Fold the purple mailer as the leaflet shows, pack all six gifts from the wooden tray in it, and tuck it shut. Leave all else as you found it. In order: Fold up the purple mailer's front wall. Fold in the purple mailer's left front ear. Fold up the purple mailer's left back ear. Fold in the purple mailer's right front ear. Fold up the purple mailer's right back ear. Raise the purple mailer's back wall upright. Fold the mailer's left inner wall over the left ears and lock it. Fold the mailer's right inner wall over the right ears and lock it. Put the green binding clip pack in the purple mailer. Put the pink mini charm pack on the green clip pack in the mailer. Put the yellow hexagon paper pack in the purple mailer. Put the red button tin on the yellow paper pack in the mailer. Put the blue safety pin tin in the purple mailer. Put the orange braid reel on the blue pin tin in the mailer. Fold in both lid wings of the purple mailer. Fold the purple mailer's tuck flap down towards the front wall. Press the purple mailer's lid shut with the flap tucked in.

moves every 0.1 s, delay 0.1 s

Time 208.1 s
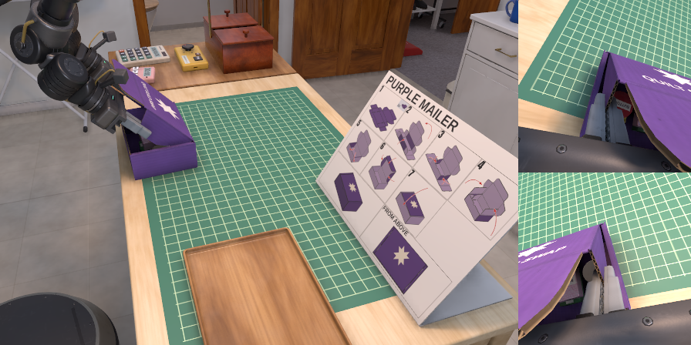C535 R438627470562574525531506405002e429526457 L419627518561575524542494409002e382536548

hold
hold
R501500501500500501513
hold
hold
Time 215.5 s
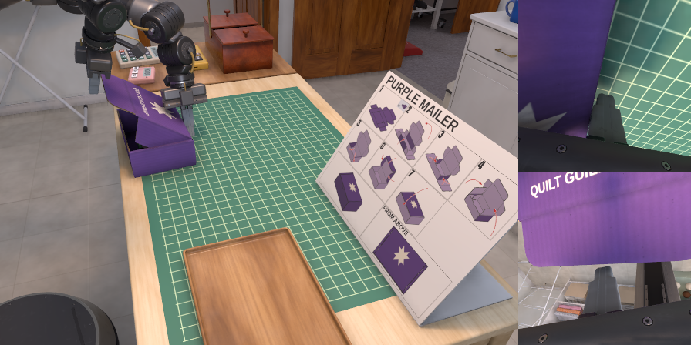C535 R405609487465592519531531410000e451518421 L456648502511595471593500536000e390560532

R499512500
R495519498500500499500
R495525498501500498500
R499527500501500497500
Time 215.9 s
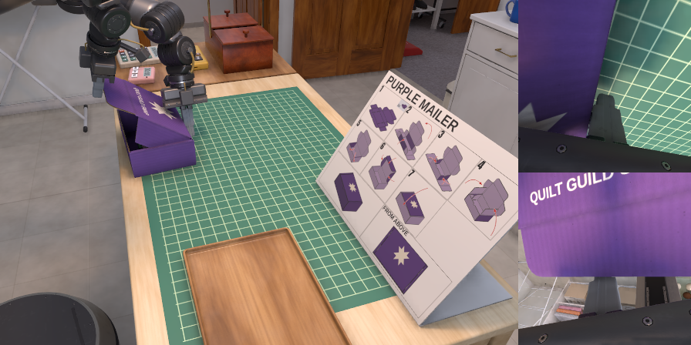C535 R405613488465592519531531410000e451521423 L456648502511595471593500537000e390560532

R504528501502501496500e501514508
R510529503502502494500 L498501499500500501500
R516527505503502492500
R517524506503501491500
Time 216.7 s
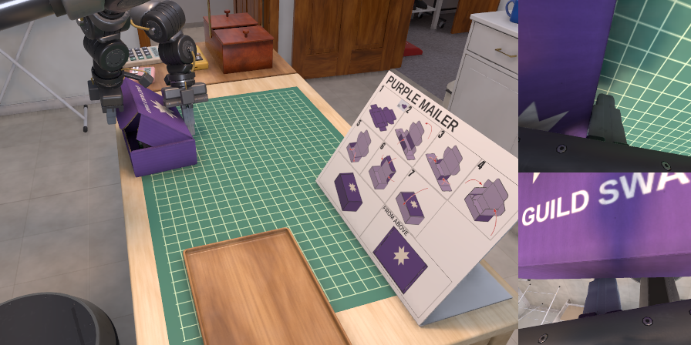C535 R411632491480595526534531411000e452532429 L457647502511595471593501537000e391560531

R512505505502501495500 L499506498
R506502502501501497500 L499511498
R503500500501500497500 L499514498
R502500499501500497500 L499517499
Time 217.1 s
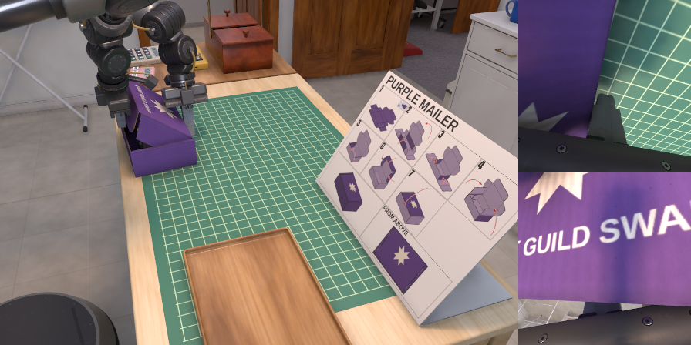C535 R415634492488595529535531412000e451533430 L457648502510595471593501537000e391560530

R503500499502501496500 L499520498
R503500499502501496500 L499521498
R504500499501501496500
R504499500501501496500
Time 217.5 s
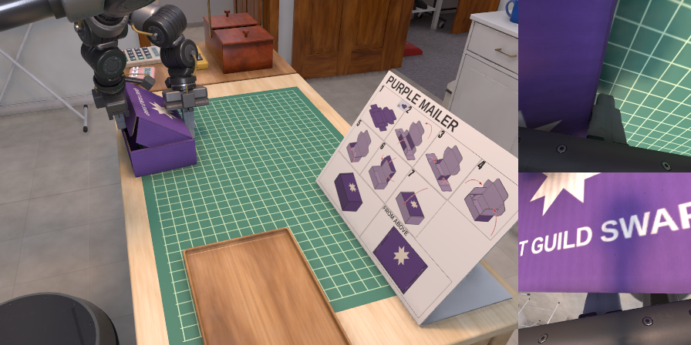C535 R415635492492595531536531412000e451533430 L456650502509595472593503537000e392562527

R500499499502501495500 L500515498
R496498498502501495500
R491496496e493492509
R488492495e492487508 L500511499
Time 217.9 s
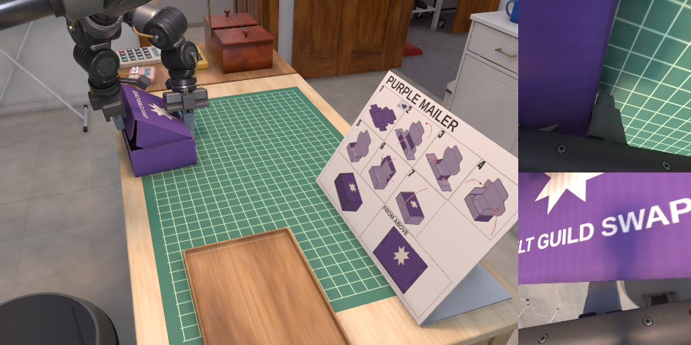C535 R414635491498595532537531412000e450532432 L456651502508596472593503537000e392562526

R492482497498500500500e491479505 L500500504
R498473500495500500500 L500485511499500498510
R505471502494500500500 L500469520498500499506e495476523
R509477504494500499500 L497459526498500500517e493468526
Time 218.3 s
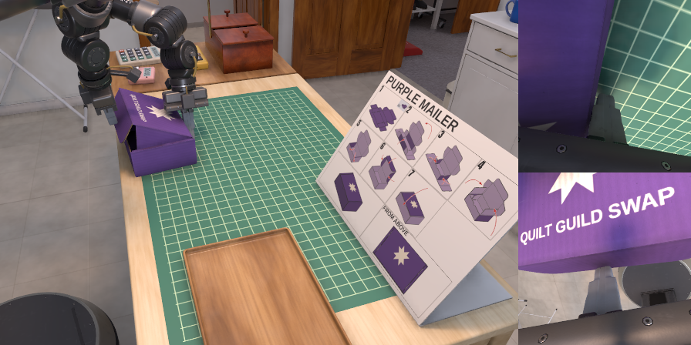C535 R411629489499595530537528412000e447525434 L456650504509596472593502537000e391561530

R518486507493501499500 L492456532500500500500
R523495509493500498500 L487460534501500500531
R521507508492500498500 L483462536502500500500
R513516506492500498500 L480463537502500500519
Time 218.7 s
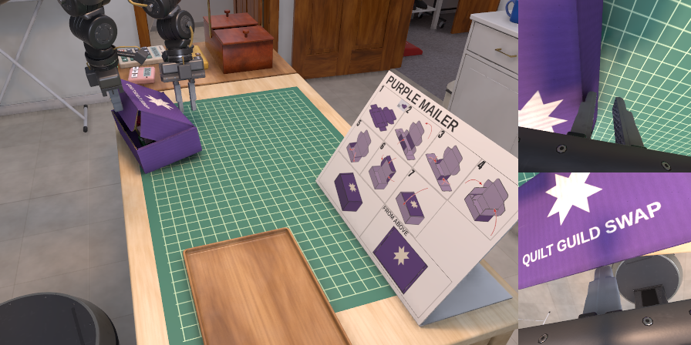C535 R417622492500598521537520409000e444518435 L453633516509595472593502537030e387549542

R507519503493501498500 L478463534
R505518503496501498500 L476464529500501501515
R502516503497501500500 L480468522500501502500
R501515503 L484475516
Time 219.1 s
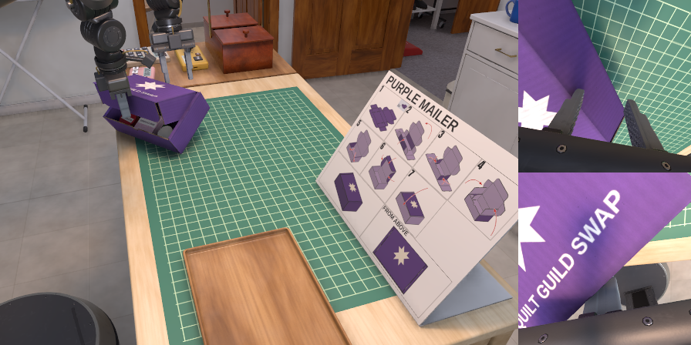C535 R419628492502599512538511408000e442522441 L446619532511596476593499538058e378538556

R500514501 L492486511
R499514499498500500500
R498514499498500500500
R498513499498500500500 L500500500500500500500
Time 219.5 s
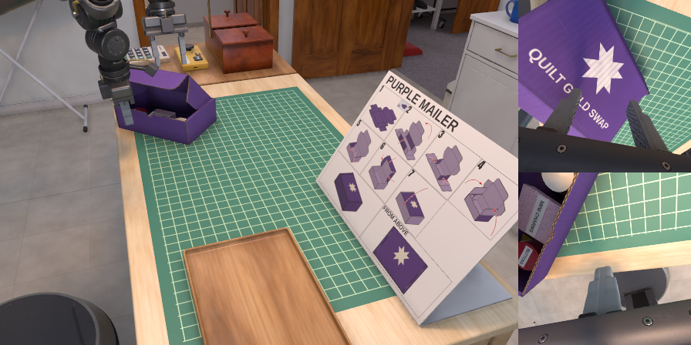C535 R420634493502599510537509408000e442527443 L442613537509596475593500537060e374533559

R499508499
R499503499
hold
hold
hold
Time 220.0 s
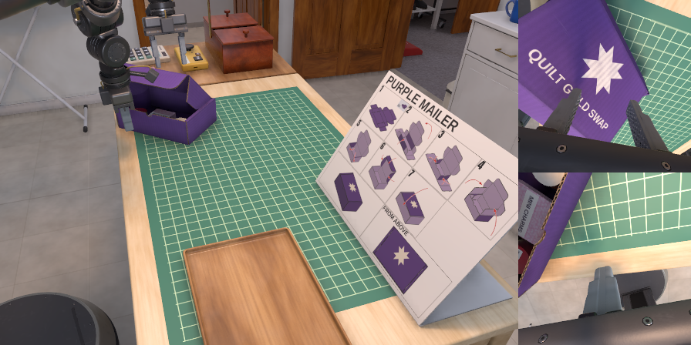C535 R419638493502600508537507407000e441529445 L442613537509596475593500537060e374533559

R518500496503506502500e510501486 L479499509502492500483
R535501491505513503500e521502469 L458497519505483499468e458495544
R545501489507517504500e527506459 L445497526505478498500e445496552
R543501490507517505500e526510457 L445500523504478497462
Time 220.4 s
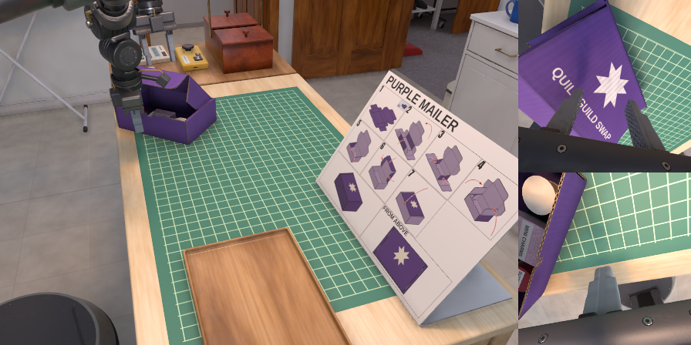C535 R428638491500599512526512404000e445530439 L431612542513597481586498550049e366532567

R545503494508518507500e524514457 L445506520502476496500
R545506499510519509500e520518461 L447511516501475495482
R545508506511521511500 L451516512500476494500
R543509510512522513500 L456520506499479494500
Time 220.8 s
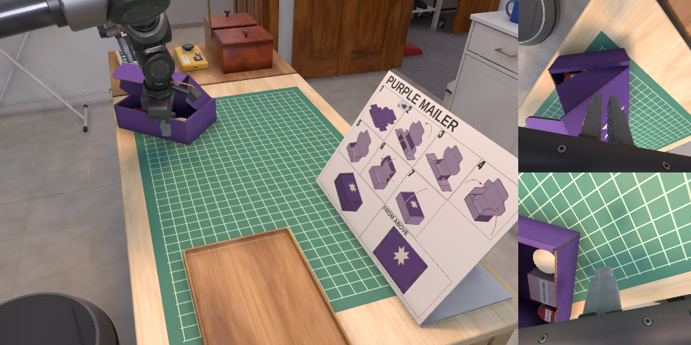C535 R446639490494597525499525403000e455535423 L410615549525596491564491576008e344534584

R538508512511520513500 L467527495499483494500
R534508512510518512500 L476535484500487495492
R527508513508515511500 L484541475501490496500
R520508514507512509500 L488544471502492497500e524529493
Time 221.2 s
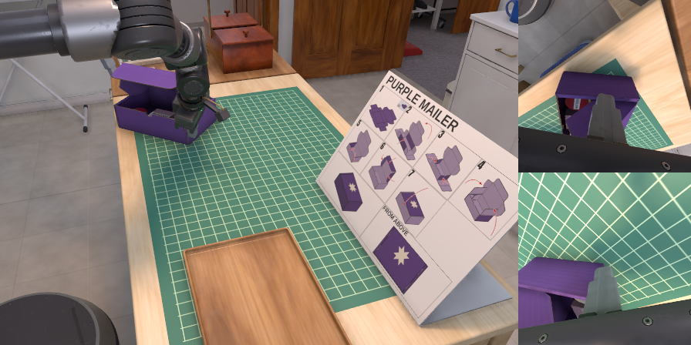C535 R461643495486590541468535412000e459546413 L397627546534594497545486588000e332543590

R508507519504507506500 L493542472502493497500e528530488
R499507522502503503500 L498537475501495497500e526528487
R493506522501501501500 L504529481
R493505518 L509521487
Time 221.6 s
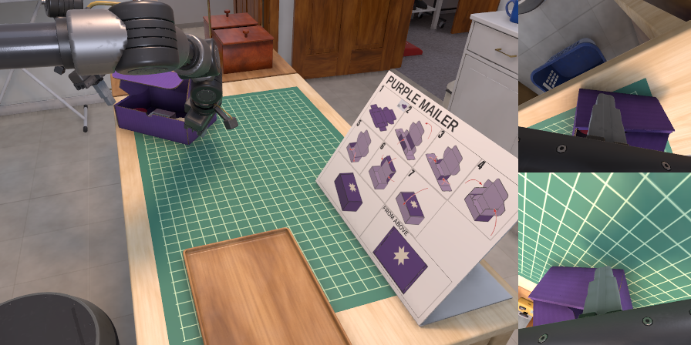C535 R464646502483587546458536417000e459554416 L395643535538593502536483592000e342555586

R492503512 L511512491
R492501506 L510504493500500500500
R491500503 L509500495
R491499503 L508499496
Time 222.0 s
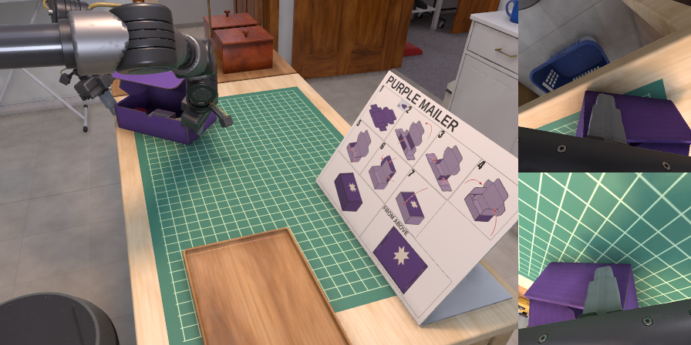C535 R460647506483587547458536417000e457556420 L399647532538593502536483592000e348560583

R494500502
hold
hold
L503499498
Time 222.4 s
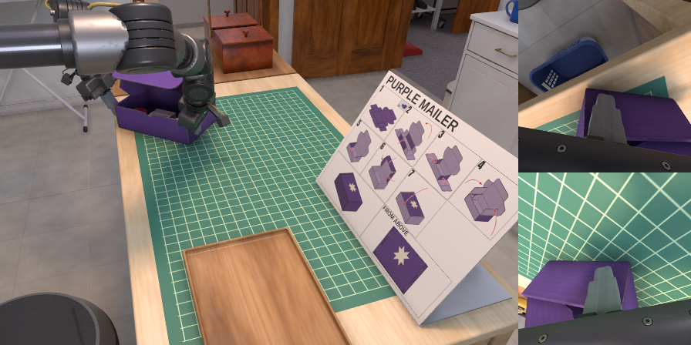C535 R459647507485587547457537417000e457556420 L400647532537593503536483592000e350560582

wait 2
R496496503500499501500 L504495499499500499500
R497492504499499501500 L504491500497500500500
R497488506498499502500 L505487502496501500500
R497485507 L506484504495501501500
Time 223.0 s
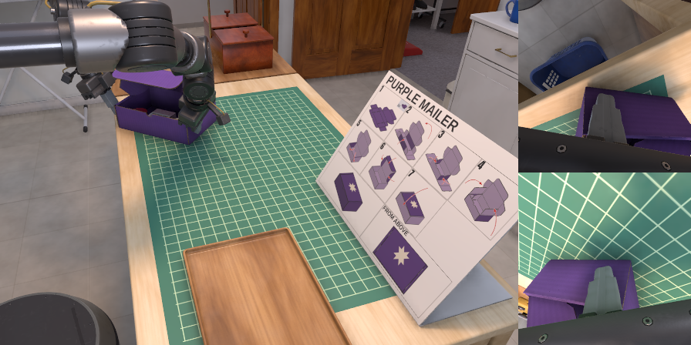C535 R460646507485588546457536417000e457555421 L401646532536593502536484592000e349559582

R498483509498498503500 L506481506494501501500
R499482510497498503500 L507481506494501501500
R500483511497498503500 L507482507494501501500
R499486510497499502500 L507485507495501501500
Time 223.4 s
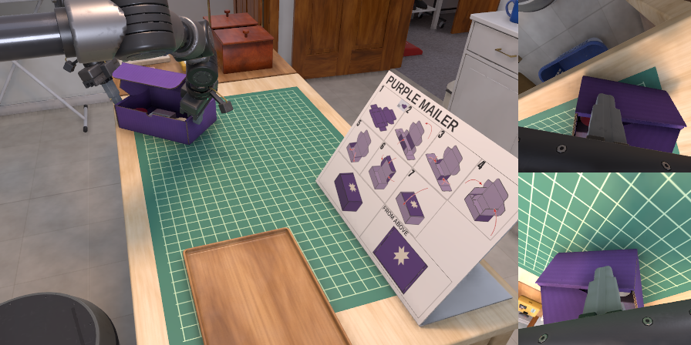C535 R461639509483589542457532415000e455550425 L402640534533594495537492592000e345555585

R499488510498499502500 L507486507495501500500
R502489508498499501500 L504489507496501501500
R503491506498499501500 L503490507496501501500
R503491507498500501500 L503491507497501501500
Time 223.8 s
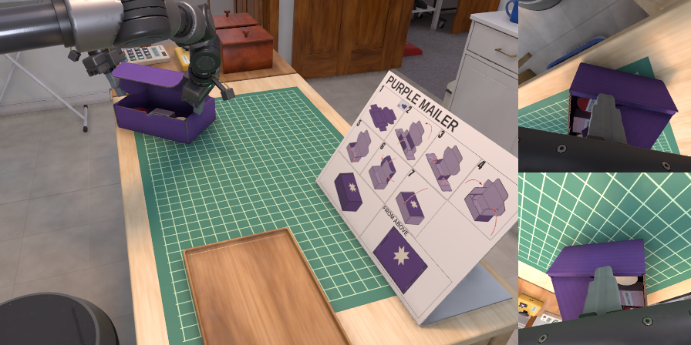C535 R461634513480590539458528414000e453547431 L404634537532594488539498592000e341552587

R504492507498500501500 L503492507497501502500
R503492508498499501500 L503491508497500502500e495493503
R504492507498499501500 L503492508496500501500e494491502
R503492508498500501500 L503492508496501501500e495494501
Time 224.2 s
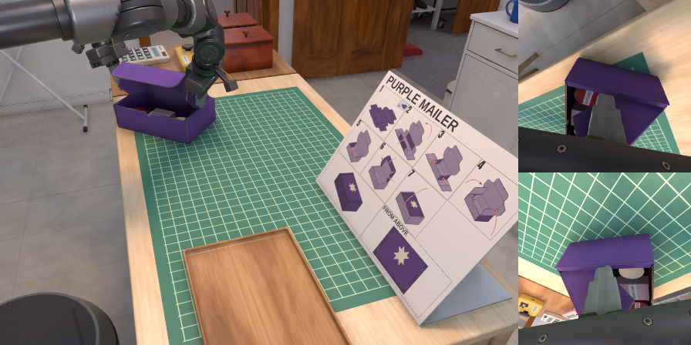C535 R462631516478591536458525413000e450546436 L405631540529594484540503592000e338550588

R503494507 L503494507497501502500
R503494507498500500500 L504493507498500501500
hold
L500499501
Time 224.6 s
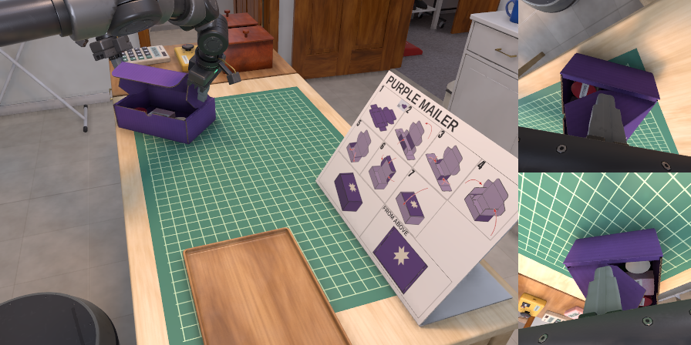C535 R464628519478591534458522412000e446545442 L406628543528594480540508591000e337548589

hold
hold
hold
hold
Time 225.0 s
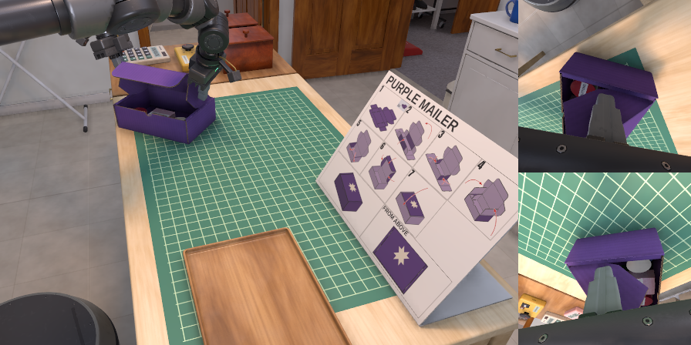C535 R464628519478592533458522412000e446545443 L406628544528594479540508591000e336548589

R508499490506489491510e513489479 L491494512498501501500
R514498480512478482511e522483460 L484487524497502502500
R518496473515472477500e525480449 L488480532496502503500
R514498473514472476504e520487453 L499478531495502504500
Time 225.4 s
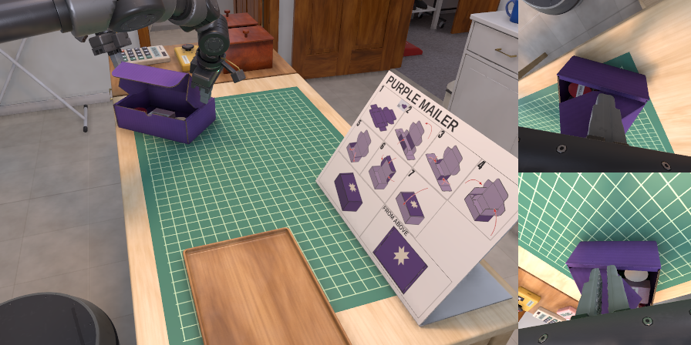C535 R467628516483591537474533409011e450541435 L404626549527594477541511591000e332546590

R511499476512473475500e517493455 L507479530494501505500
R505501481511473474503e514498459 L509483526495501505500
R499501485510474472500e511501465 L506490516
R494502486508475471503e509505467 L502496506499500501500
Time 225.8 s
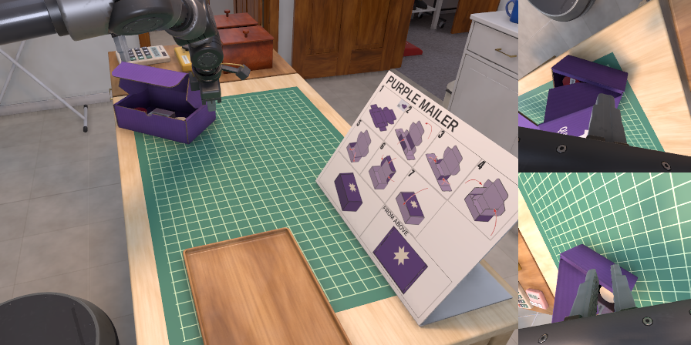C535 R471628507497587550523549416018e457538418 L404617560521593469542520589000e330541591

R489502488507476470500e508511470
R487503490505476469500e505508477
R484505493504477468500e504511484
R481505497503479468503e503515489
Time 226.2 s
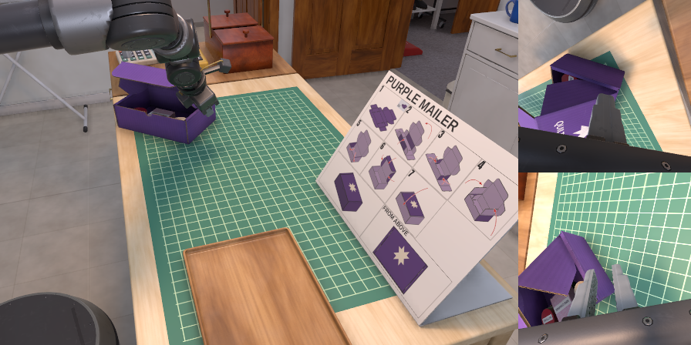C535 R468628502513579561568537437021e460541406 L405616562520593468542521588000e331541590

R475506505501483472500e501516504
R472507513500488478500e497511519
R478509520500493486500
R488514521500496492500 L500500501
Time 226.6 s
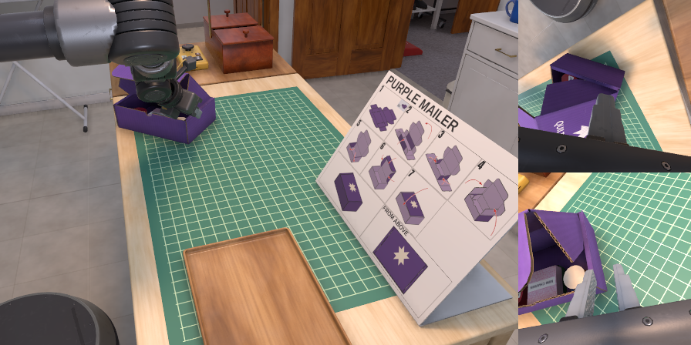C535 R458631503526569567590507457024e461546407 L405616562520593469542521588000e331540590

R500517522500498496500
R507519520
R508518518500500500500
R506515515500500500476e496519510
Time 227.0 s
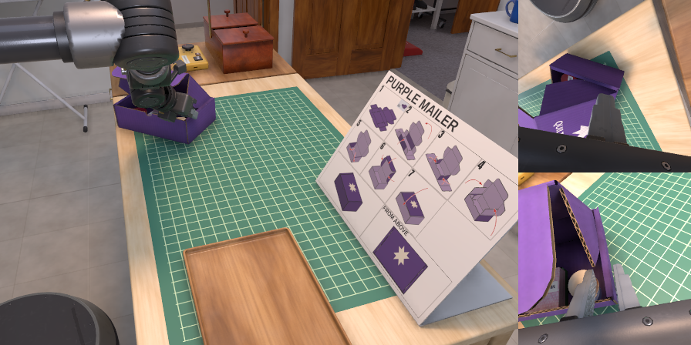C535 R457637512529567568592500461024e458552416 L405616562520593469542521588000e331540590

R504508510
hold
hold
R500500499
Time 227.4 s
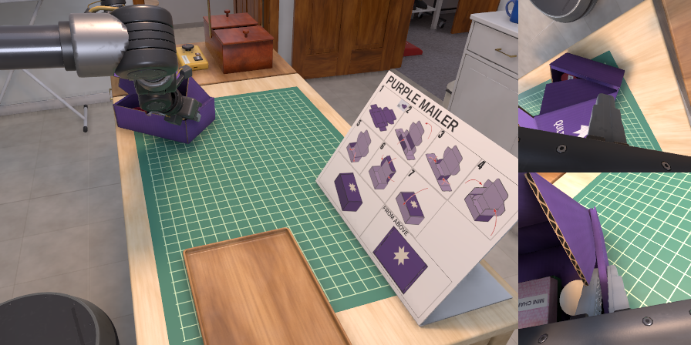C535 R458641516529567568592500461009e457557419 L405616562520593469542521588000e331540590

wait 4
R500500499
hold
R500500499
hold
hold
R501498501498500502500
R501494502494500503500
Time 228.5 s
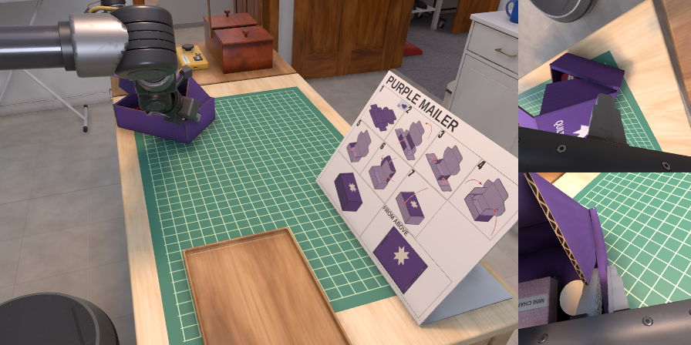C535 R458641516529567568592500461009e457557419 L405616562520593469542521588000e331540590

R502490505490500505500
R503488507488500505500
R504487508486500506500
R504487508486501506500
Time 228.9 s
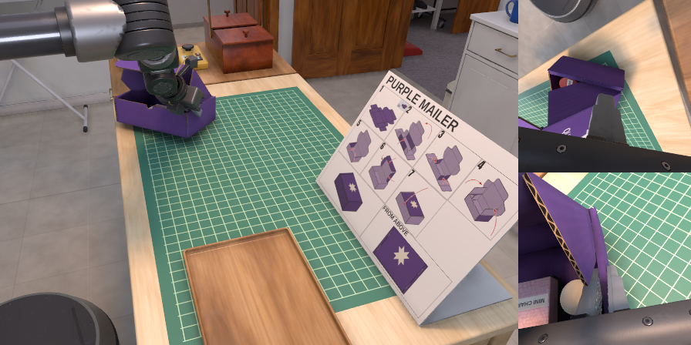C535 R459638518524578558592500461009e456551424 L405616562520593469542521588000e331540590

R504489507488501505500
R503491507490501504500
R503492507491500504500
R503492507491500504500
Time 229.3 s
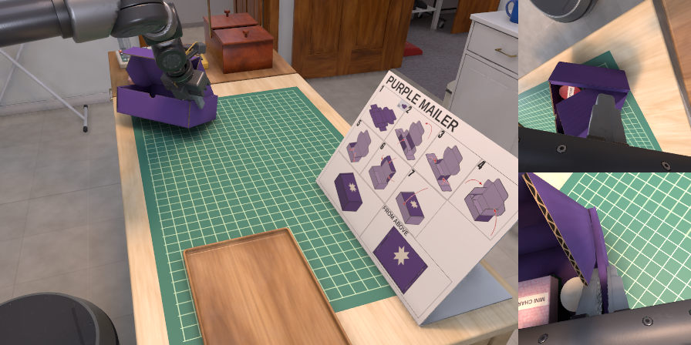C535 R461634521519588544592500461009e451544434 L405616562520593469542521588000e331540590

R503493507491501504500
R503493507491501504500
R503494507492501504500
R502494506494500503500
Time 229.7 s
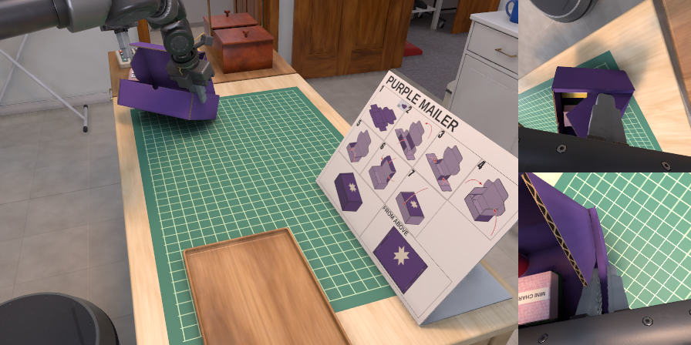C535 R462632524514594532592500461009e445542443 L405616562520593469542521588000e331540590

R501496503497500501500
hold
R500499499
hold
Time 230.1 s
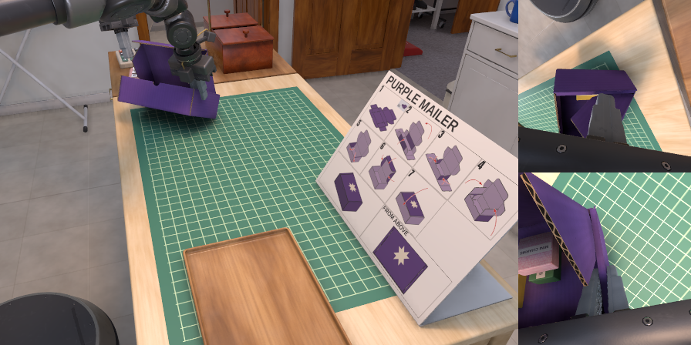C535 R462630525512595528592500461009e441541448 L405616562520593469542521588000e331540590

hold
hold
R500499500
hold
R500499500
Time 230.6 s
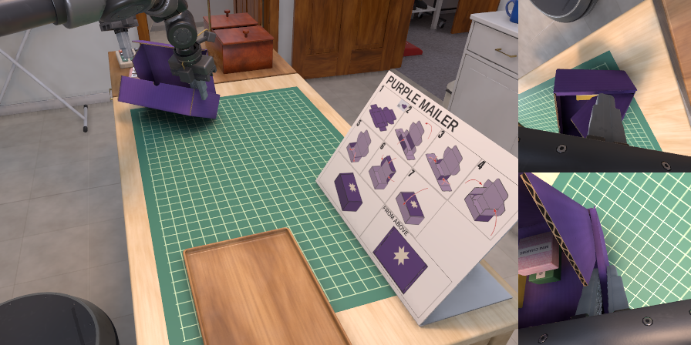C535 R463630525512595528592500461009e441541449 L405616562520593469542521588000e331540590

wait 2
R499502497504501499500
R497504494508501497500
R496507490512500495500
R495509488514499494500
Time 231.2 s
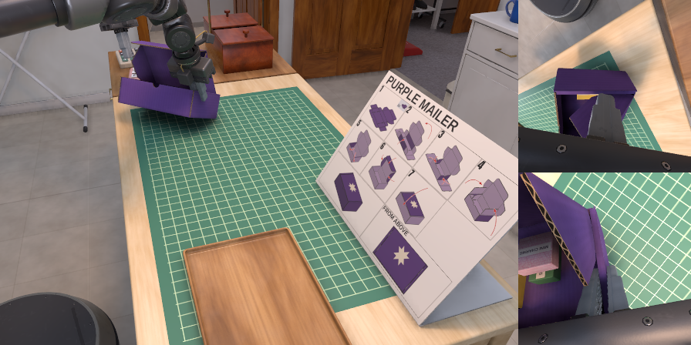C535 R462631524515593533592500460009e444542445 L405617562520593468542521588000e331540590

R494511487516499494500
R494511488516499494500
R494512490515499494500
R495511491513499495500
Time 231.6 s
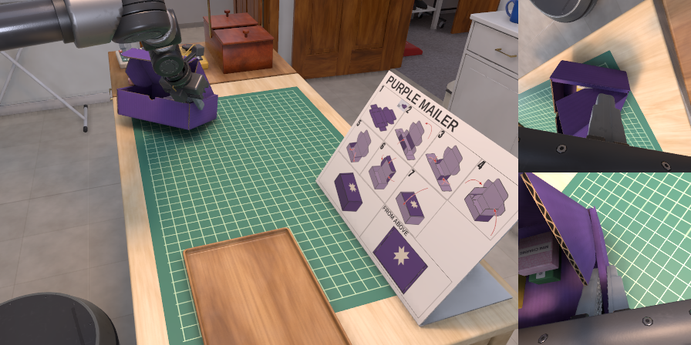C535 R460636519523583552592500460009e453547430 L405616562520593469542521588000e331540590

R496511493512499495500
R497509494510500496500e505514485
R498507495507500497500e503512489
R499505497505500498515e502510492
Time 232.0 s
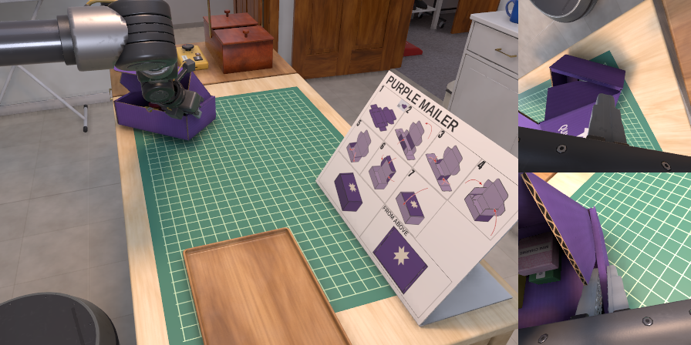C535 R459640517528571565592500460009e457555421 L405616562520593469542521588000e331540590

hold
R499501499
hold
R499499498
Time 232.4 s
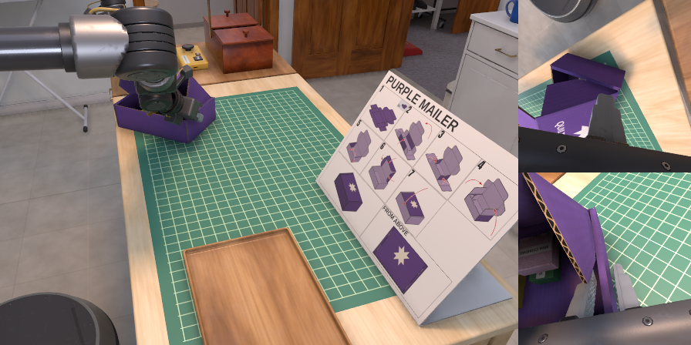C535 R459641516529567568592501460024e457557419 L405616562520593469542521588000e331540590

R496492491
R493484483
R491478478
R493478477499499500497
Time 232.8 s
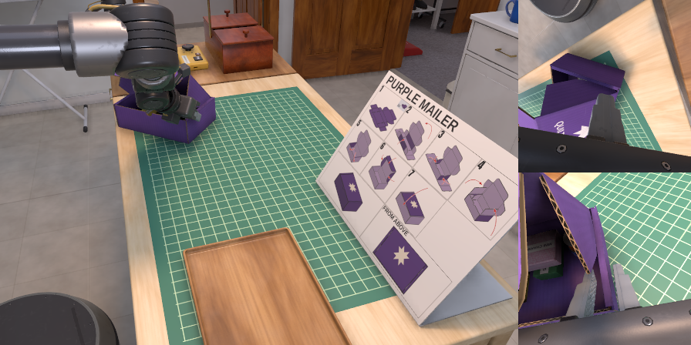C535 R457638512529567568592501460024e459555416 L405617562520593468542521588000e331540590

R503482479498499502497
R516487482496499504500 L503501500501500500500
R527490484494499507500 L521504501504500498500
R532490485492498509494 L541506501507499497500
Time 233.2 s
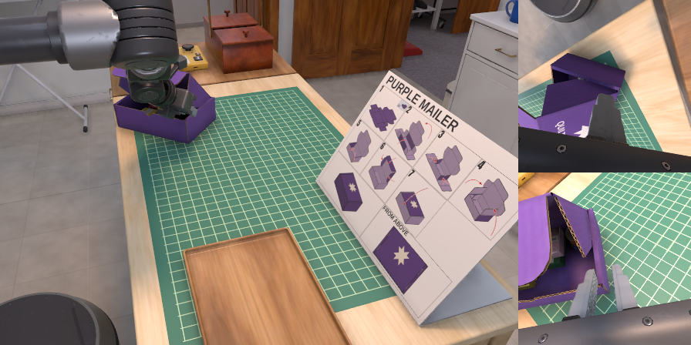C535 R458631504527570567592502461021e461548407 L405616562520593469542521588000e331540590

R527483491490497511500e498472498 L553508500509498496500
R517476498488497513495 L555509499510498496500
R506464507484496516500 L551514496509499496500
R498456514482495519500 L546520493507499497500
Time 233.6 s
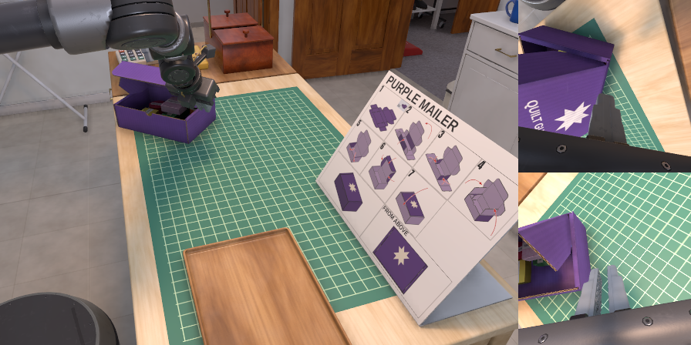C535 R469625500514581557593510464010e460538406 L424620562524595479541509591000e347541584

R492456520482495519500 L540525490505499497500
R486463523484496517497 L536526488
R477475528489497513500 L530523488502499499500
R468486533493498508495 L522517490502499499500
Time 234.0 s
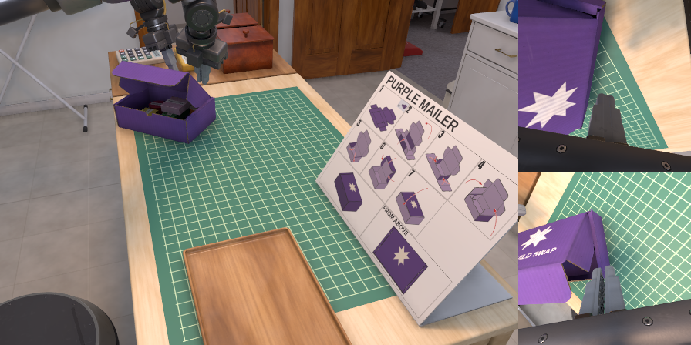C535 R466608507489592537590525465003e453526423 L441629558527595486540502591000e362547573

R462495536495499505500 L512509494
R459497538497499503500
R461500535498499502500 L500500501
R465502529498500502500
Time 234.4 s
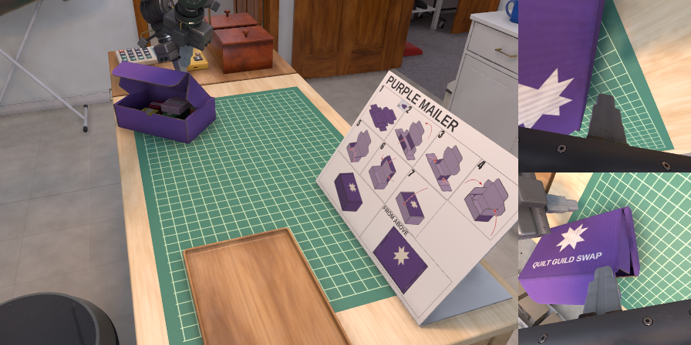C535 R452604521480593529589530465000e443525441 L447633556528595488540500592000e368550568

R472506519499500501500
R477508512
R486506505
hold
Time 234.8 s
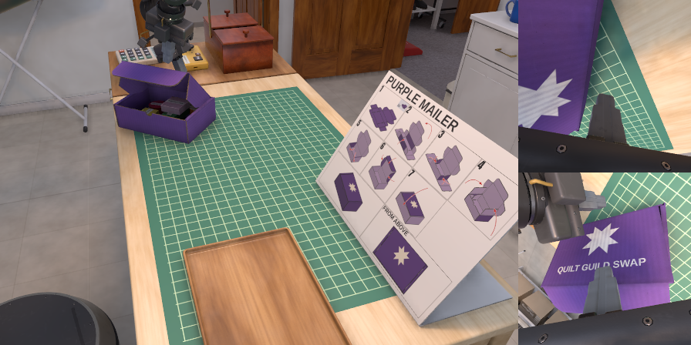C535 R440606530478594527588531465000e437527449 L447633556528595488540500592000e368550568

hold
hold
R500509498 L500515499
R499517496 L500530499
